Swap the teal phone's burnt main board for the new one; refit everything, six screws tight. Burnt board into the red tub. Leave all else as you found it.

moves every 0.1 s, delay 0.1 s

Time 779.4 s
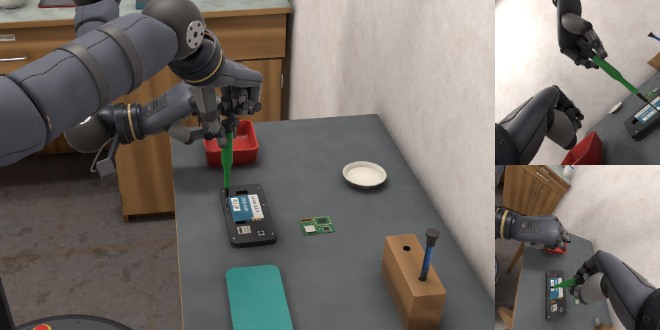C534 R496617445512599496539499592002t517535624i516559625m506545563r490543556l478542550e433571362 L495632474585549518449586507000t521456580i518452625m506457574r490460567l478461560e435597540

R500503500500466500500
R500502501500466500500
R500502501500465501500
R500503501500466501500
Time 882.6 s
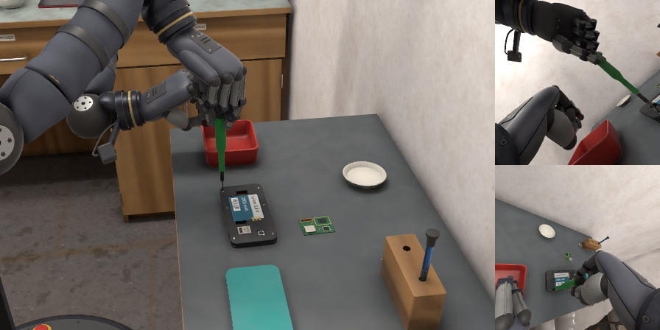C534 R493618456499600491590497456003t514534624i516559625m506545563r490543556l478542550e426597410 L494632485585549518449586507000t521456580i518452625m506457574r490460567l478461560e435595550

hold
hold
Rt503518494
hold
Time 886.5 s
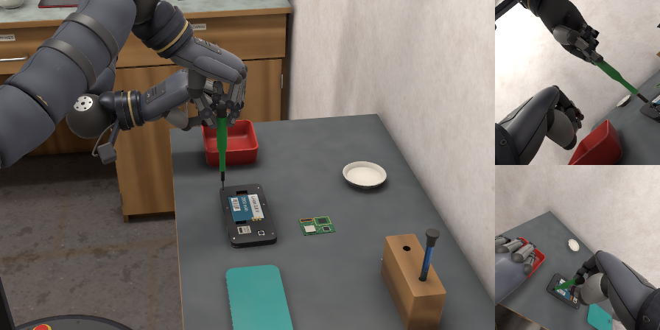C534 R494618456505600492597497523002t517534624i516559625m506545563r490543556l478542550e427590387 L494632485585549518449586507000t521456580i518452625m506457574r490460567l478461560e435595550

R498503499500467501500
R499503499500473501500
R500503500501480501500
R500503500501489500500
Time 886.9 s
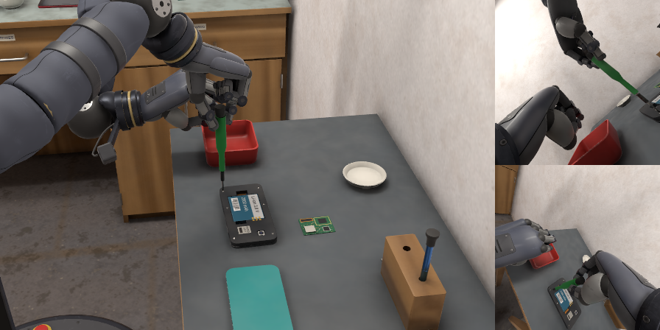C534 R493618456508600495577497564003t516534624i516559625m506545563r490543556l478542550e431582374 L494632485585549518449586507000t521456580i518452625m506457574r490460567l478461560e435595550

R499503500500496500500
hold
hold
R499503500500493501500
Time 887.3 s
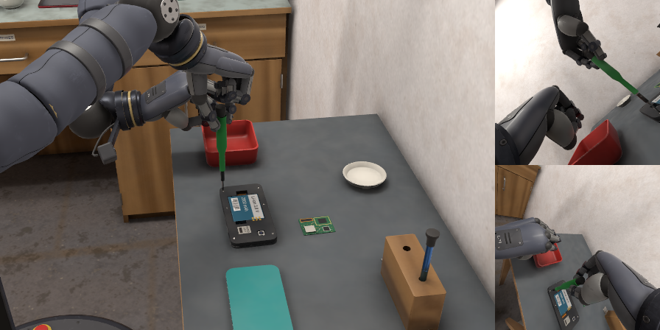C534 R493618457509600496570497571003t515534624i516559625m506545563r490543556l478542550e433579372 L494632485585549518449586507000t521456580i518452625m506457574r490460567l478461560e435595550

R499503499500485501500
R500503499500476500500
R500503499500470500500
R500503499500467501500
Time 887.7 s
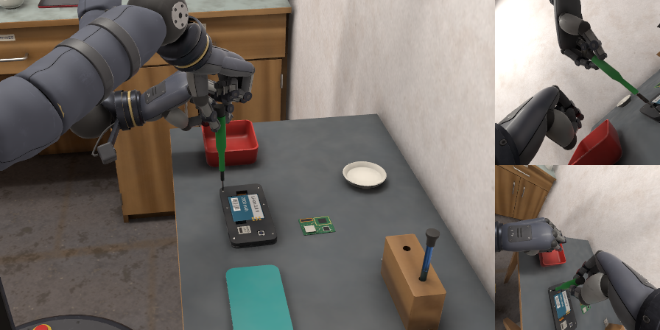C534 R493618457509600498555497584003t515534624i516559625m506545563r490543556l478542550e436575369 L494632485585549518449586507000t521456580i518452625m506457574r490460567l478461560e435595550

R499503499500466501500
R499503499500466501500
R500503499500466500500
R500503499500465500500
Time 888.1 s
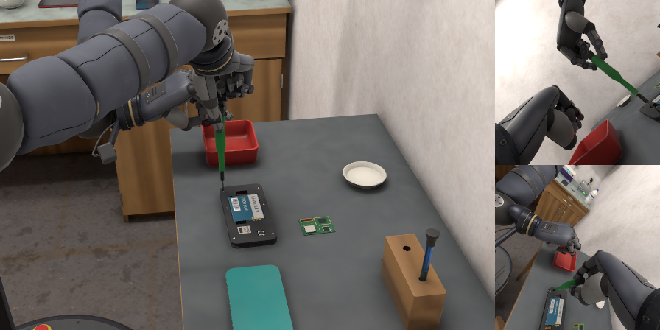C534 R493618457509600502503497600003t515534624i516559625m506545563r490543556l478542550e447565367 L494632485585549518449586507000t521456580i518452625m506457574r490460567l478461560e435595550

R499503499500466501500
R499503499500472501500
R500503500500480501500
R500503500500489500500
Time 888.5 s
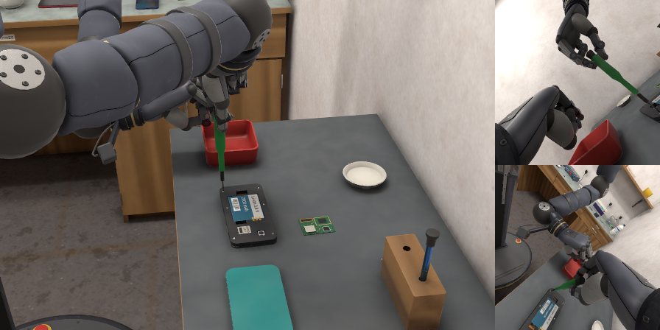C534 R493618457507600506463497593003t515534624i516559625m506545563r490543556l478542550e453564371 L494632485585549518449586507000t521456580i518452625m506457574r490460567l478461560e435595550

hold
hold
hold
R499503499499493501500
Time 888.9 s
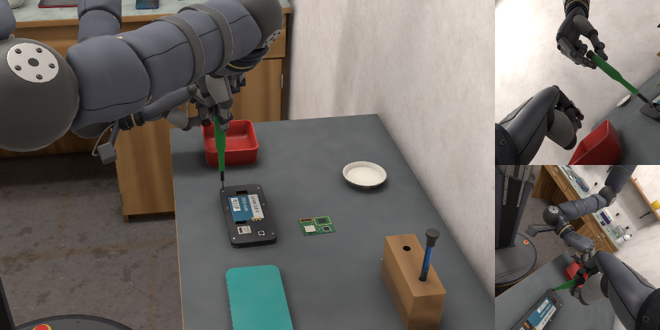C534 R493618457507600507455497589003t515534624i516559625m506545563r490543556l478542550e455564372 L494632485585549518449586507000t521456580i518452625m506457574r490460567l478461560e435595550

R500503499499485501500
R500503500500476500500
R500503500500469500500
R500503499500466500500
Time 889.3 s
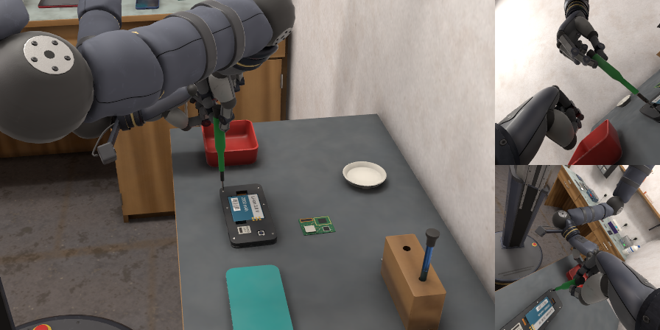C534 R492618457505600508433497575003t515534624i516559625m506545563r490543556l478542550e461563378 L494632485585549518449586507000t521456580i518452625m506457574r490460567l478461560e435595550

R500503499499466500500
R500503499499466500500
R500503499499466500500t503518494e520491527
R500503499499466501500
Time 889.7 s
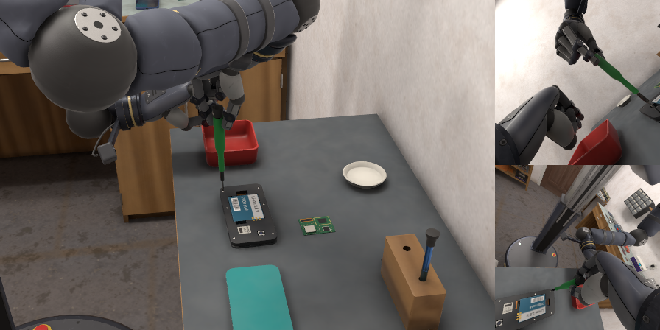C534 R492618456502600509408498540003t515534624i516559625m506545563r490543556l478542550e467561386 L494632485585549518449586507000t521456580i518452625m506457574r490460567l478461560e435595550

R501503500500467501500
R501503500500472500500
R500503499499480500500e510491514
R500503499499489500500
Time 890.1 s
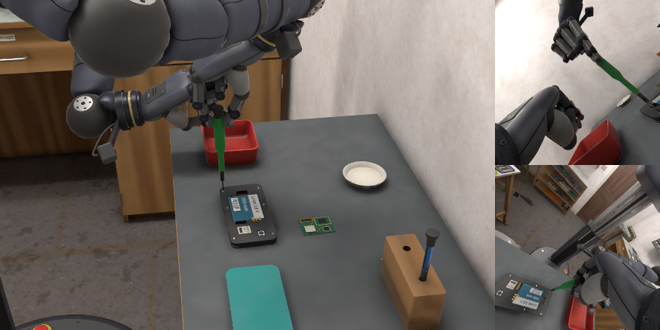C534 R493618456497600509400498495003t516534624i516559625m506545563r490543556l478542550e473558396 L494632485585549518449586507000t521456580i518452625m506457574r490460567l478461560e435595550

hold
hold
R499501500
R499500500
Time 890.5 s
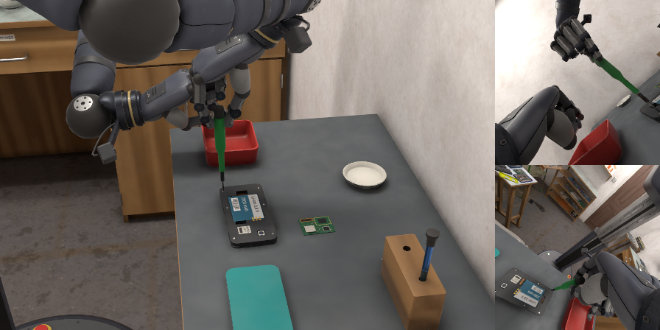C534 R493618456496600508401498485003t516534624i516559625m506545563r490543556l478542550e475555398 L494632485585549518449586507000t521456580i518452625m506457574r490460567l478461560e435595551

R500498500
R500496500500501500500
R500496501500511501500
R500498501499524501500
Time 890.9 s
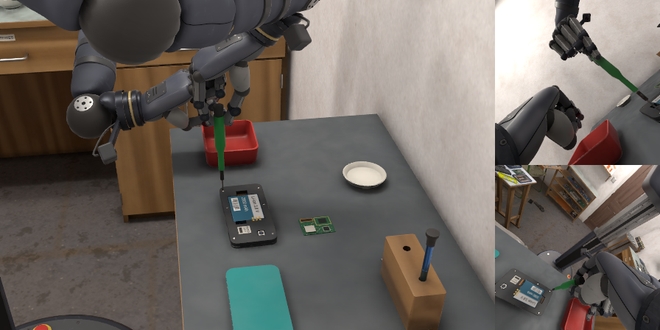C534 R493616456496600508400497492003t516534624i516559625m506545563r490543556l478542550e475556396 L494632485585549518449586507000t521456580i518452625m506457574r490460567l478461560e435595551

R500500500499539501500
R500500500500550500500e478509461
R500500499501555500500
R499500500501556500500
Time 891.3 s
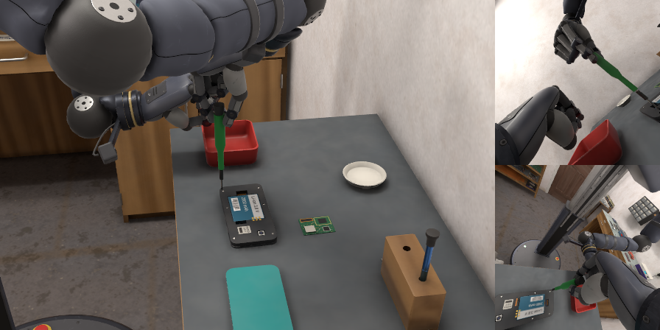C534 R493616456501600508412497547003t516534624i516559625m506545563r490543556l478542550e469558387 L494632485585549518449586507000t521456580i518452625m506457574r490460567l478461560e435595551

R499500500500557500500e465506458
R500499501500557499500
R499499502501555499500e464508470
R499500502501553499500e457526484
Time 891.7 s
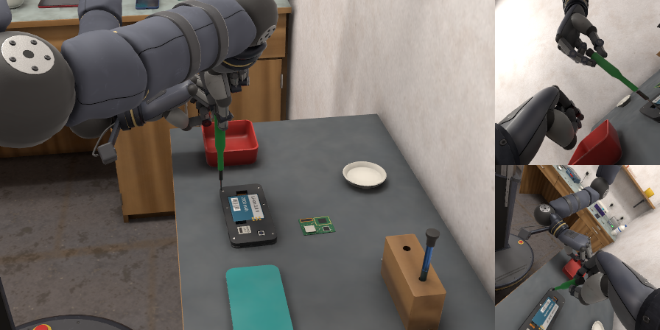C534 R493617456507600504485497599003t516534624i516559625m506545563r490543556l478542550e451562367 L494632485585549518449586507000t521456580i518452625m506457574r490460567l478461560e435595551

R499500502501552499500e452540500
R500500501500552499500e456540510
R501499501500554499500
R501499501500556499500
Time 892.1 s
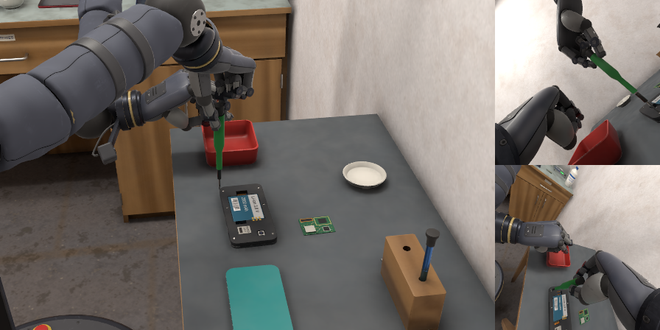C534 R493617456507600498558497581003t516534624i516559625m506545563r490543556l478542550e433578370 L494632485585549518449586507000t521456580i518452625m506457574r490460567l478461560e435595551

R502499501500557499500
R502499501499557499500
R501499501499557499500
R500499500499557500500e491524567
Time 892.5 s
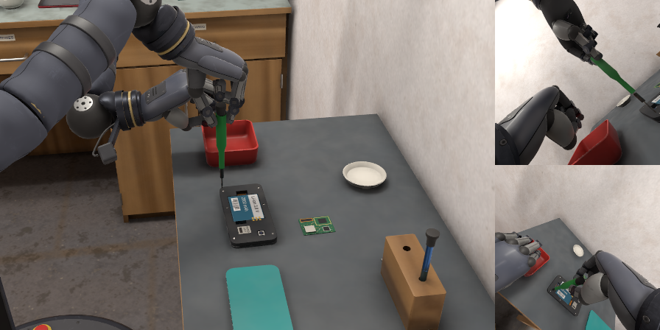C534 R494617456505600494598497522003t516534624i516559625m506545563r490543556l478542550e425590386 L494632485585549518449586507000t521456580i518452625m506457574r490460567l478461560e435595551

R500499500498549500500e501513556
R500499501498537500500
R500500500499522500500
R499501500499509500500
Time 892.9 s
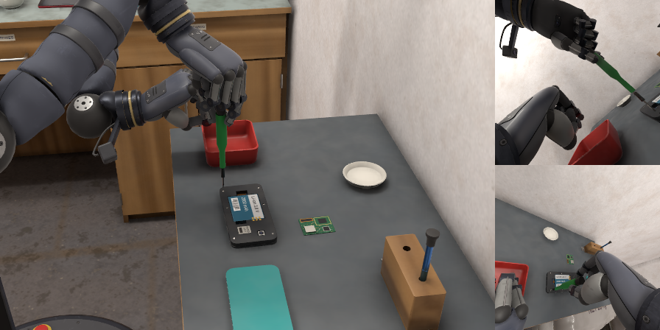C534 R493616456500600492590497457003t516534624i516559625m506545563r490543556l478542550e424597411 L494632485585549518449586507000t521456580i518452625m506457574r490460567l478461560e435595550

hold
R500500500
hold
hold
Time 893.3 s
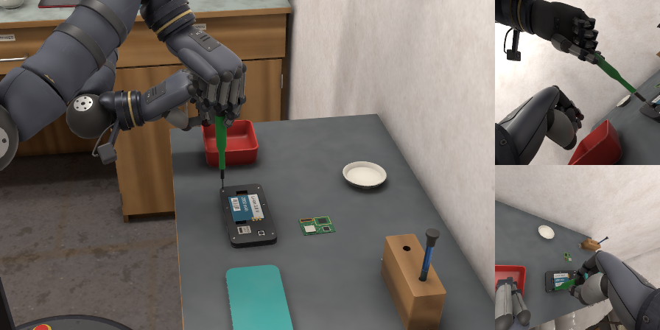C534 R493617456500600491589496455003t516534624i516559625m506545563r490543556l478542550e424598412 L494632485585549518449586507000t521456580i518452625m506457574r490460567l478461560e435595550

Rt501519493
hold
hold
hold
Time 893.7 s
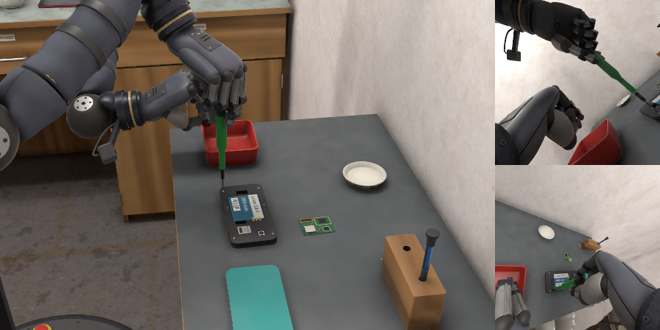C534 R493617456500600491590496456003t516534624i516559625m506545563r490543556l478542550e424598412 L494632485585549518449586507000t521456580i518452625m506457574r490460567l478461560e435595550

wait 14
R500500499
hold
hold
R500501500
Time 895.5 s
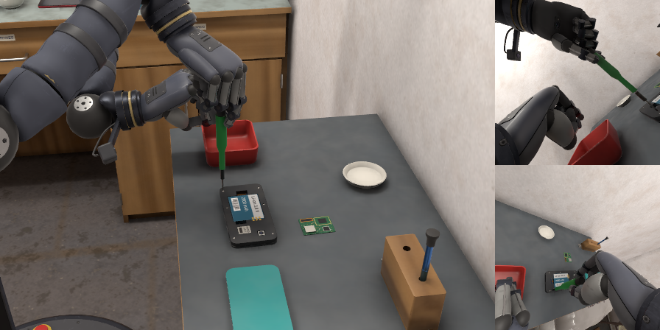C534 R493617456500600491590496456003t515534624i516559625m506545563r490543556l478542550e424598412 L494632485585549518449586507000t521456580i518452625m506457574r490460567l478461560e435595550

R500502500
R500503500
hold
R500501500
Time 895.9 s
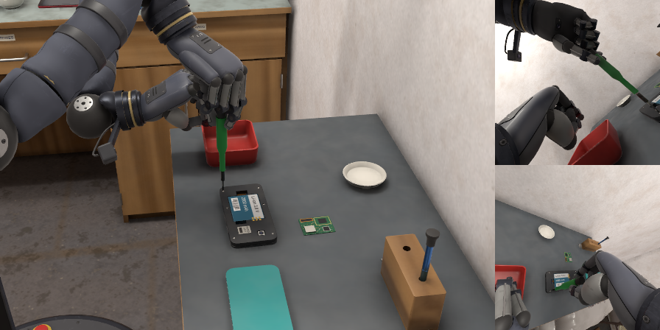C534 R493617456500600491590496456003t515534624i516559625m506545563r490543556l478542550e424598411 L494632485585549518449586507000t521456580i518452625m506457574r490460567l478461560e435595550

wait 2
R500499500
R500497500
hold
R500500499
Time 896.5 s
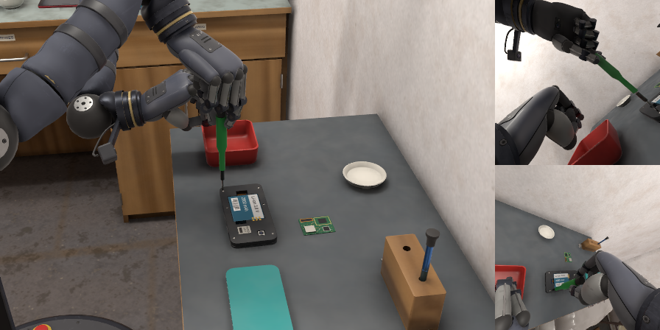C534 R493617456500600491590497456003t515534624i516559625m506545563r490543556l478542550e424598412 L494632485585549518449586507000t521456580i518452625m506457574r490460567l478461560e435595550

R500502499
hold
R500502500
hold
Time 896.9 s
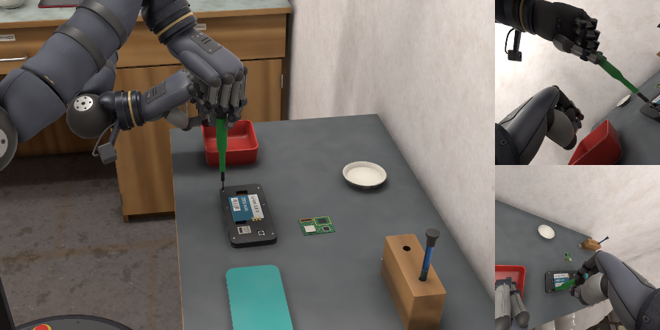C534 R494618456500600491590496456003t515534624i516559625m506545563r490543556l478542550e423598411 L494632485585549518449586507000t521456580i518452625m506457574r490460567l478461560e435595550

R499501500
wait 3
R500499500
R500497500
R500497500
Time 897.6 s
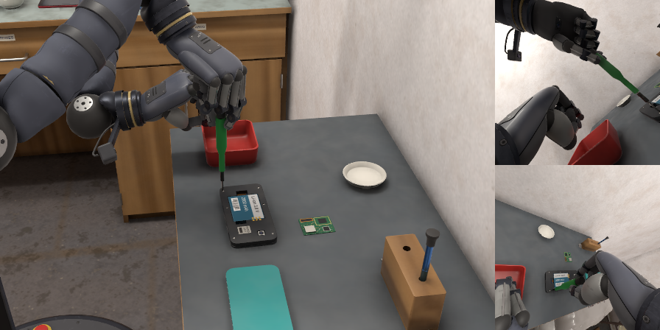C534 R493617456500600491590496456003t515534624i516559625m506545563r490543556l478542550e423598411 L494632485585549518449586507000t521456580i518452625m506457574r490460567l478461560e435595550

hold
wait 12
R500500501
R501501501
R501502500
